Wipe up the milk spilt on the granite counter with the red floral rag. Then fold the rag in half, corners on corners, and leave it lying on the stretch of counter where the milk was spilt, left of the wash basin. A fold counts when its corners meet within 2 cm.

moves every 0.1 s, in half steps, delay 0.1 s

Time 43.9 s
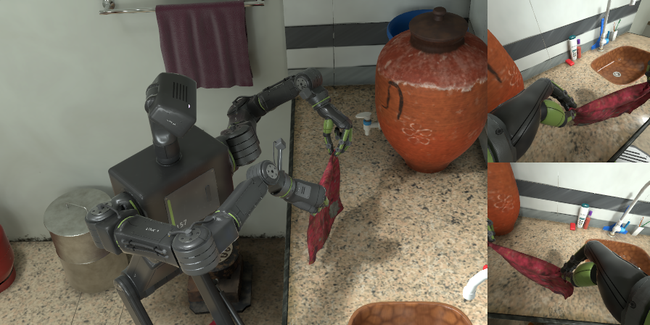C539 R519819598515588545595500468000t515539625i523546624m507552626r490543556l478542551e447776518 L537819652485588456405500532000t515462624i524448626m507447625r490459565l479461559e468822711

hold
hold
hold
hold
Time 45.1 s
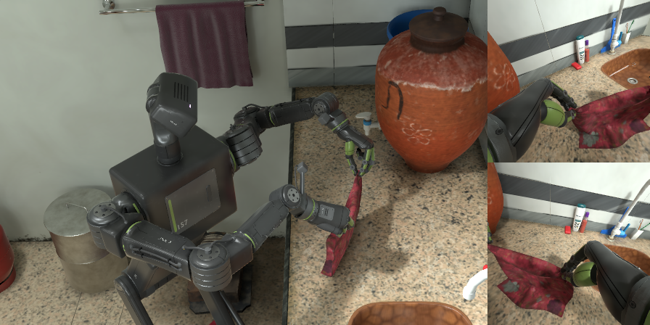C539 R537838592526588539593489464000t515539625i523546624m507552626r490543556l478542551e452793521 L555838646497588453404511526000t515462624i524448626m507447625r490459565l479461559e472829708

R526574494493506488500e502598524 L525574490499494486500e482484507
R516546495497504492500e499566520 L516548495e492490505
R504516498498502496500 L506518498500496496500
hold
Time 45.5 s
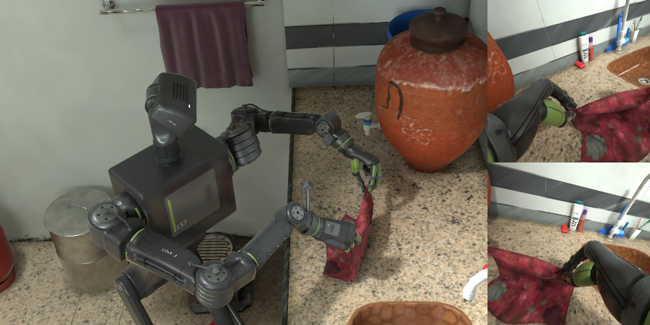C539 R542851590533588535590482461000t515539625i523546624m507552626r490543556l478542551e452812524 L560851645505588453404518523000t515462624i524448626m507447625r490459565l479461559e469828709

L496496498
hold
hold
hold
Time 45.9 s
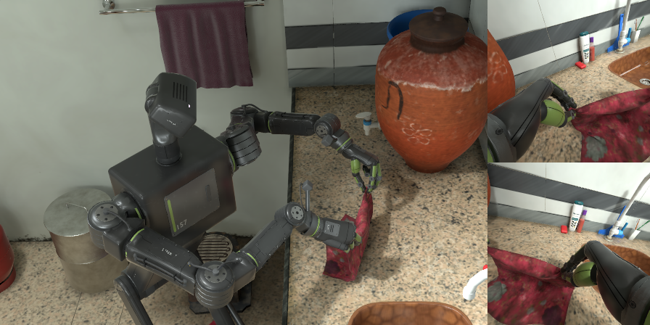C539 R542851590533588534590481461000t515539625i523546624m507552626r490543556l478542551e452813524 L560851645506588453404519522000t515462624i524448626m507447625r490459565l479461559e468828709

L500498502
hold
hold
hold
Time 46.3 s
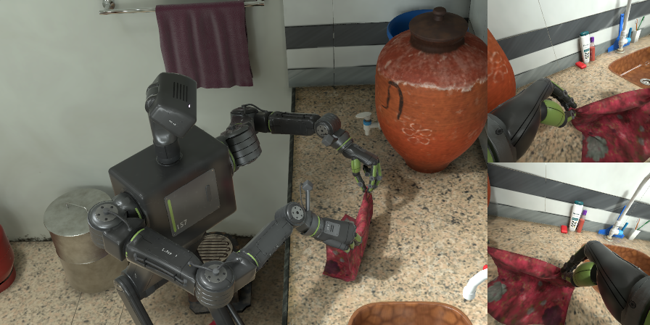C539 R542851590533588534590481461000t515539625i523546624m507552626r490543556l478542551e452813524 L561851645506588453404519522000t515462624i524448626m507447625r490459565l479461559e468828709

hold
R505516488496504502500 L511514485504504498500e523476510
R511532481492508503500 L524532473508508499500e547454517
R507542484492506507500e505524518 L518542475512510501500e551448515
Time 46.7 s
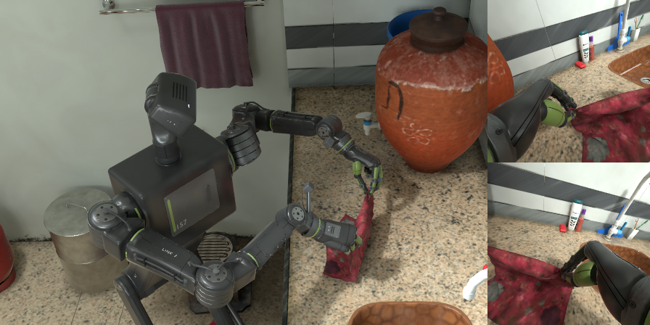C539 R543853588533589532590481460000t515539625i523546624m507552626r490543556l478542551e453813525 L562853643506589455405519524000t515462624i524448626m507447625r490459565l479461559e470826709

R495542492491502511500e503532520 L503542486516508503500e537452512
R476540502489500517500e503522518 L480540497520506503500e519454511
R461536514487496519500e507508518 L461536508522506505500e501462510
R451532521487494519500e505518520 L449532515524506508500e495456510
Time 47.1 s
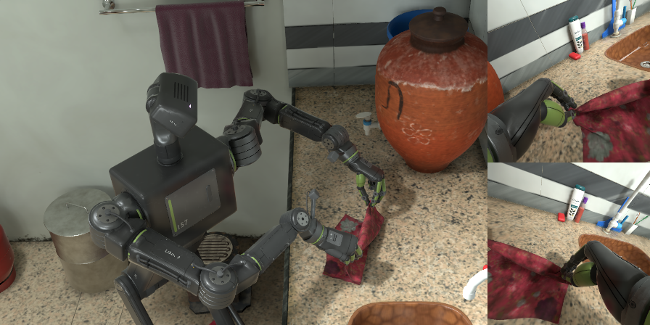C539 R540863587524594525591488460000t515539625i523546624m507552626r490543556l478542551e453818528 L562863641501594466406513532000t515462624i524448626m507447625r490459565l479461559e478816712

R449526521489496519500e503522520 L447526517524504508500e493454510
R451522519491496519500e505512518 L449522515520504507500e494456508
R457518517491496517500e507504516 L455518513516502507500e496458506
R461514516493498512500e501516514 L461514512512502503500e494460504
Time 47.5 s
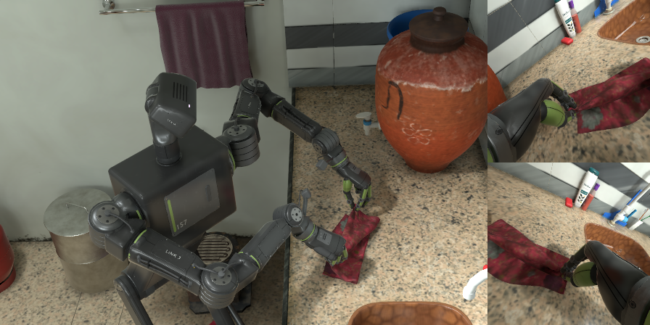C539 R530869592509598518593498463000t515539625i523546624m507552626r490543556l478542551e453821531 L551869646495598481407502536000t515462624i524449626m507447625r490459565l479461559e476807714

R467510512496500504500e495528512 L467510508508500501500e492466503
R482504505e495522510 L480504505
hold
R500498498500500502500
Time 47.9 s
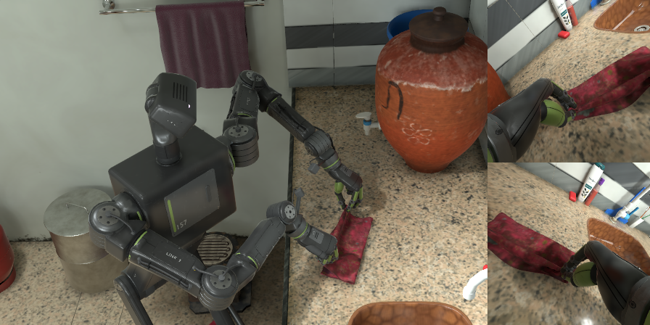C539 R524871594506599515593500464000t515539625i523547624m507552626r490543556l478542551e452825532 L545871648494599486407500536000t515462624i524449626m507447625r490459565l479461559e474800715

hold
R498498498500500500500
hold
L496498498
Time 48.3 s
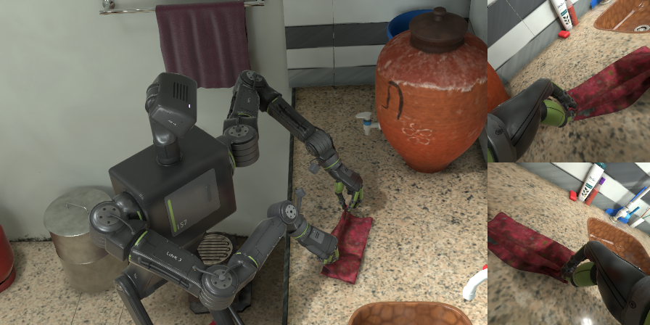C539 R524871594505599515593500464000t515539625i523547624m507552626r490543556l478542551e453825533 L546871648494599486407500536000t515462624i524449626m507447625r490459565l479461559e475800715

hold
L498500500
R502506498 L500506498
R502514496 L502514498e514498499
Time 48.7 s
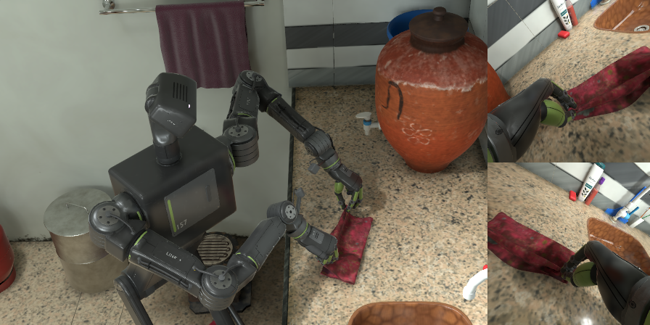C539 R524871594506599515593500464000t515539625i523547624m507552626r490543556l478542551e452825533 L545872648494599486407500536000t515462624i524449626m507447625r490459565l479461559e474800715

R502518494 L502518496e522492497
R503518492 L502516496e520494497
R503516492 L504514496
R503514492 L504512496
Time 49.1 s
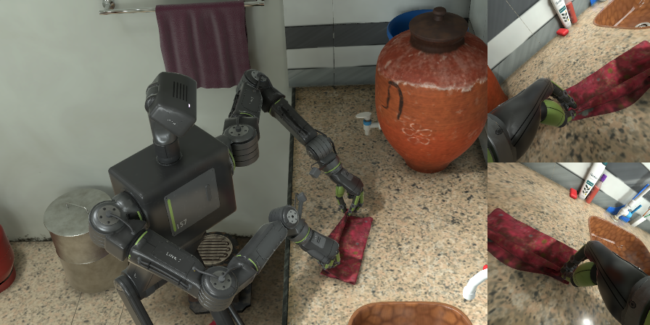C539 R525875593505599515593500464000t515539625i523546624m507552626r490543556l478542551e452826533 L546876647494599486407500536000t515462624i524449626m507447625r490459565l479461559e478800715

R502512494e498516506 L502512494
R502510494e496522508 L502512496
R500506496 L502506498
L500500498
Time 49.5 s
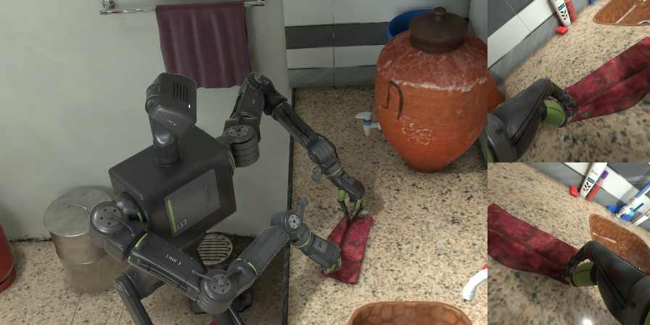C539 R526878592505599515593500464000t515539625i523546624m507552626r490543556l478542551e451830533 L547879647494599486407500536000t515462624i524448626m507447625r490459565l479461559e479802714

hold
hold
Rt501513496i500497499m499493497
Rt500503498i502508502m500503499r500499502l500499501 Lt500507501i501492501m500492501
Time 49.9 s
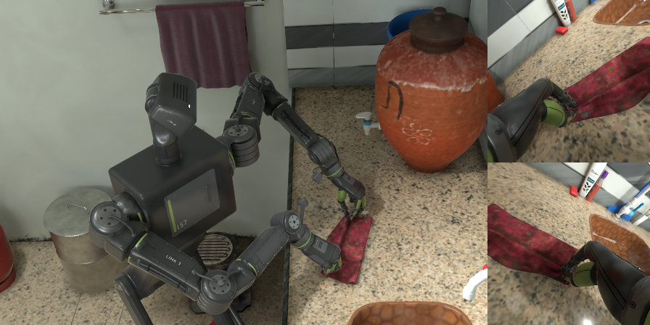C539 R526878592506599515593500464000t515539625i523546624m507552626r490543556l478542551e451830533 L547879646494599486407500536000t515462624i524448626m507447625r490459565l479461559e480802714

Rt500482501i503524504m500521501r500499504l501499502 Lt500520501i501479502m500478501l500500501
Rt500471500i502535502m500532500r500496507l501498507 Lt500528500i501472501m499474500r500500501
Rt500470500i501535500r500498508l501499505 Lt500523499i500475499
Ri498519497m499516498r500499505l500499503 Li499484498m500486499
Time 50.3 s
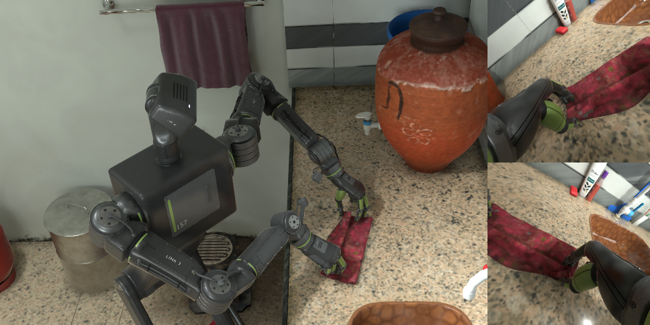C539 R526878592505599515593500464039t515520626i526572629m507576627r490540561l479540556e451830533 L547879646494599486407500536045t515484625i525425627m506424626r490460566l479461559e480802714

Ri498509498r500501503l500500502
hold
Ri500501499m500501500r500500501l500500502
hold
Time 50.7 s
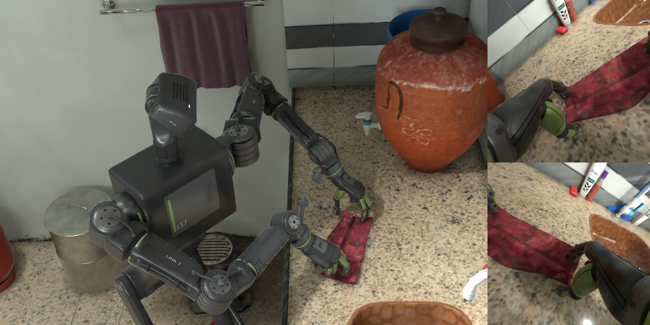C539 R526878592506599515593500464063t515508625i524586626m506586625r490541566l478540558e451830533 L547879646494599486407500536064t515493624i524414626m507414625r490459566l479461560e480802714

hold
hold
R500498498
L500496498
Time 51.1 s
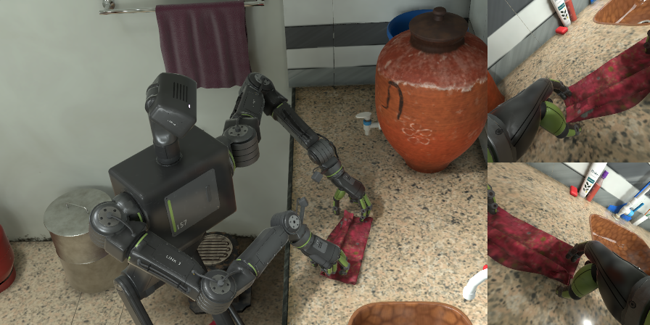C539 R526878592506599515593500464064t515507625i524586625m506587625r490540566l478540559e451830533 L547879646494599486407500536064t515493624i524414625m507414625r490459566l479461560e480802714

hold
hold
hold
R498496500 L498496498
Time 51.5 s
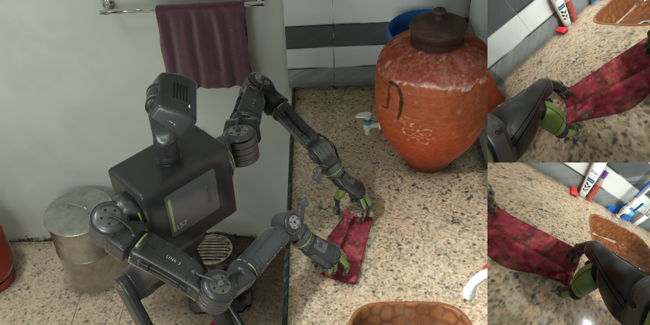C539 R526878591506599515593500464064t515507625i524586625m506587625r490540566l478540559e451830533 L548878646494599486407500536064t515493624i524414625m507414625r490459566l479461560e480802714

R498494500 L498494498
R500488498 L498488498
R500480498 L500482498
R500474498 L500476498
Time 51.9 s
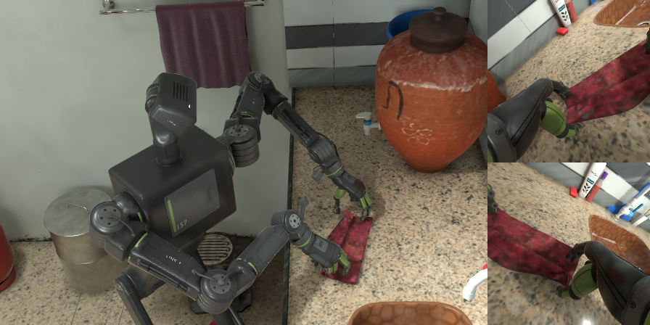C539 R527877591506599515593500464064t515507625i524586625m506587625r490540566l478540559e451829533 L548877646494599486407500536064t515493624i524414625m507414625r490459566l479461560e480802714

R500472496 L500472500
R501466492 L502464502
R499458488 L506458502
R495450478502496496500 L509450509498498498500
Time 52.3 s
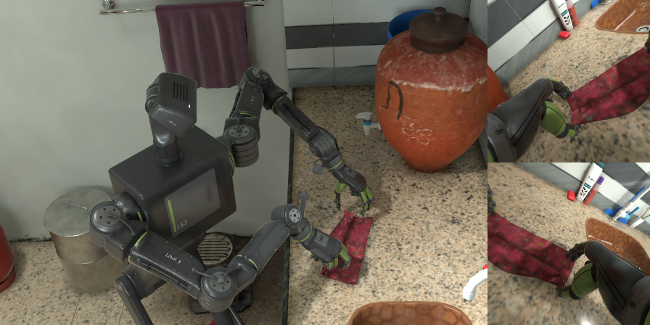C539 R527870591506599515593500464064t515507625i524586625m506587625r490540566l478540559e452826532 L549870647494599486407500536064t515493624i524414625m507414625r490459566l479461560e479797715

R490446465503490492500 L511446517494496496500
R483442451505482488500e472466432 L512442527491490491500e460478501
R478442442509476485500e457462415 L514438533489486489500e450486505
R476440438511472481500 L514438537487486489500e452486499
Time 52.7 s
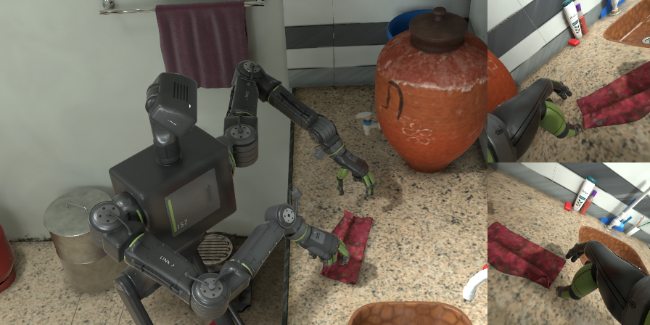C539 R525859583511598518596495473064t515507625i524586625m506587625r490540566l478540559e449820522 L552859651500598481405506531064t515493624i524414625m507414625r490459566l479461560e474791715

R478444440509474481500 L514444535487486489500
R486464463505484488500 L509464523
R495486486
hold
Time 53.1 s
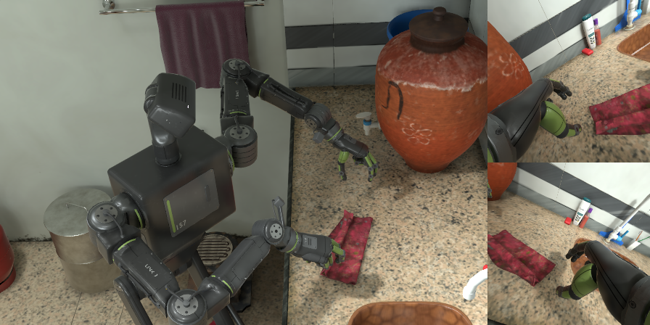C539 R521849573518595525598485487064t515507625i524586625m506587625r490540566l478540559e437816507 L554849657507596474404513523064t515493624i524414625m507414625r490459566l479461560e465789715

hold
hold
R496498498502500500500
L494496496500498498500
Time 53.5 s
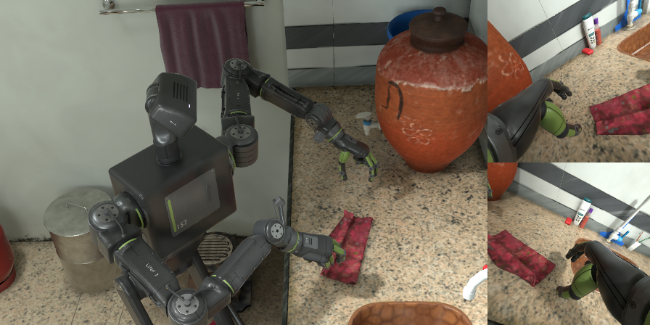C539 R522849574518595525598485487064t515507625i524586625m506587625r490540566l478540559e437816507 L555849657507596474404513523064t515493624i524414625m507414625r490459566l479461560e465788715

R498500500
hold
hold
hold
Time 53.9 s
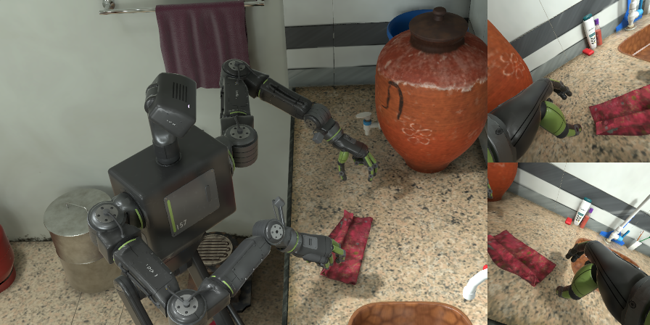C539 R522849574518595526598485487064t515507625i524586625m506587625r490540566l478540559e437816507 L554849657508596474404514522064t515493624i524414625m507414625r490459566l479461560e465789715

R498498498
L494504494502504500500t500487500i500512500m500512500
L491516487504508502500
L487524483508510503500t500488500i500512500m500512500
L487526483508512503500t500490500i500513500m500513500
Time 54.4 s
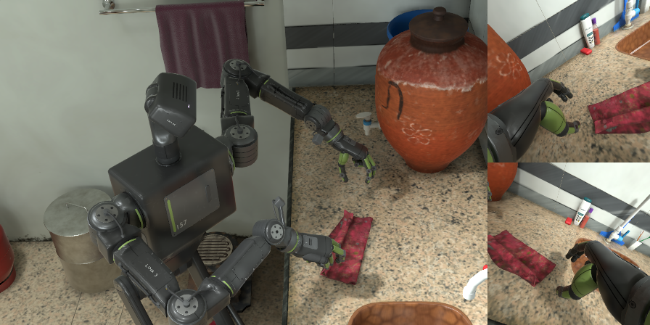C539 R521849574518595526598485487064t515507625i524586625m506587625r490540566l478540559e437816507 L553851656506597475404513525046t515484624i524423626m507423626r490459566l479461560e466789715

L487526483508512503500t500491500i500513500m500513500
L487526485508512503500t500491500i500513500m500513500
L485528483510512503500t500490500i499507499m500506499
L485526483510512501500t500497499m500503499e520514499
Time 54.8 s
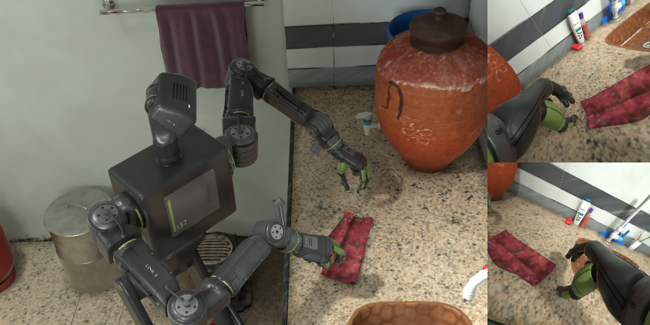C539 R522849574518595526598485487064t515507625i524586625m506587625r490540566l478540559e437816507 L551857652502598480407509534020t515473624i524438626m507438626r490459566l479461560e470789715

L487526483508510501500t501487496i498508498m499508497r500500498l500500498e516518501
L489526485508510503500t500498500i500501500m500501500r499500500l501500500e520510501
L489524487508510503500t501488497i499505499m499505498r500500498l500500499
L491522489506510500500t500503502i501496501m500497501r500500501l500500501
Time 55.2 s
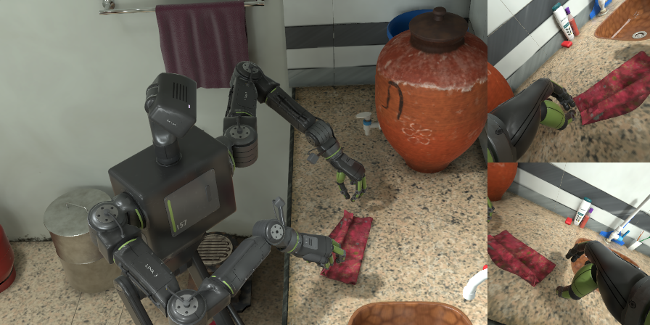C539 R522849574518595526598485487064t515507625i524586625m506587625r490540566l478540559e437816507 L548864649500599487410505542002t515462622i523445624m506445624r490460565l479461559e474792715

L495522492506508500500t500497499i500501499m500502499r500501500l500500499
L494522494506506500500t499506502i501496501m501497502r500500501l500500501
L494520494506508500500
L496520496506508500500
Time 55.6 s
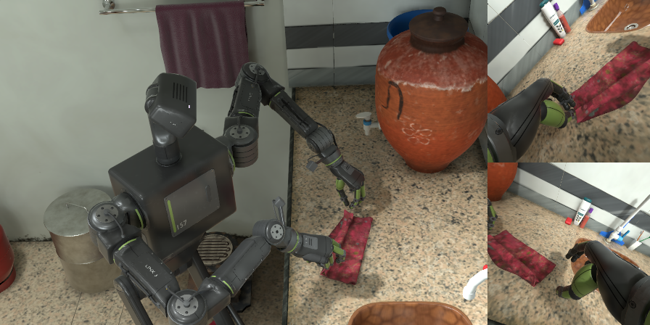C539 R522849574518595526598485487064t515507625i524586625m506587625r490540566l478540559e437816507 L547869648498600492412503548002t515461623i523444624m506444624r490460565l479461559e478793715

L496520496506506500500m500499500
L496518496
L496516498
L498514498
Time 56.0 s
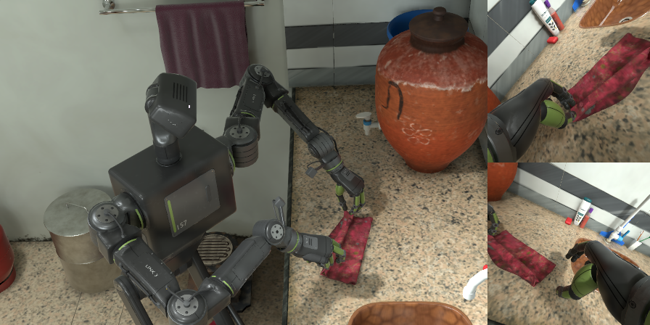C539 R522849574518595526598485487064t515507625i524586625m506587625r490540566l478540559e437816507 L547874647498600495415500552008t515465624i524442625m507442625r490460566l478461560e481795714

L498514500
L498514500
L498516498
L498516498e500518500
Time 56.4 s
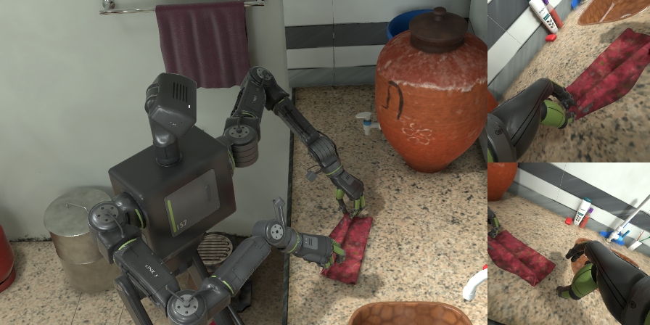C539 R522849574518595526598485487064t515507625i524586625m506587625r490540566l478540559e437816507 L547878647498600495415500552008t515465624i524442625m507442625r490460566l478461560e482797714

L498512500
hold
hold
hold
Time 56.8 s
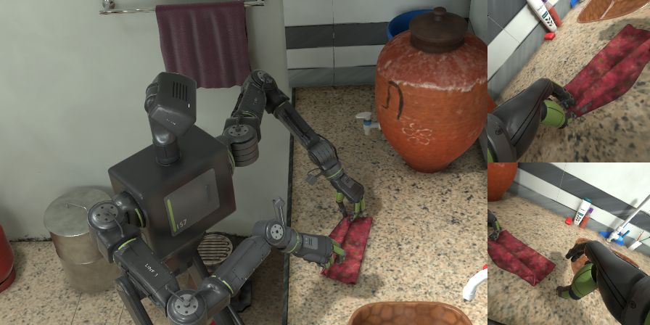C539 R522849574518595526598485487064t515507625i524586625m506587625r490540566l478540559e437816507 L547880647498600495415500552008t515465624i524442625m507442625r490460566l478461560e482800714

L501498510
L505498518
L506500528500498500500
L508500533
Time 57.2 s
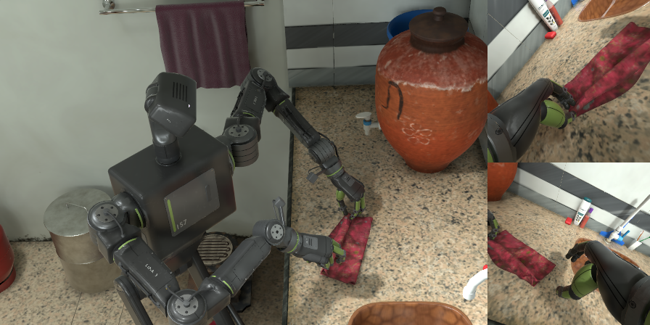C539 R522849574518595526598485487064t515507625i524586625m506587625r490540566l478540559e437816507 L547880650498600496414500552008t515465624i524441625m507442625r490460566l478461560e482798714

L508498539500496500500
L509498543500494500500
L511498543500494500500
L509498541500496500500
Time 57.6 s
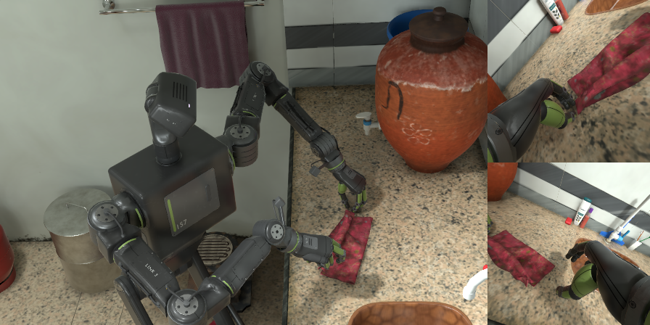C539 R522849574518595526598485487064t515507625i524586625m506587625r490540566l478540559e437816507 L550880659498600495413500549008t515465624i524441625m507442625r490460566l478461560e481792714

L508498535
L506498526500498500500
L503498516
L501498510
